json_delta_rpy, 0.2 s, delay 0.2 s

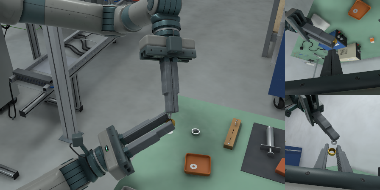R 633 316 179, 56 71 42, 79 -62 -1, 24. L 642 324 222, 44 -57 -69, 60 76 -24, 0. Camera 931 -216 691, -46 67 -58, 83 56 -1

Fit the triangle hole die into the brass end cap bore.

{"right": {"grip": 0.15}, "left": {"position": {"x": -0.5, "y": 0.3, "z": -0.9}}}
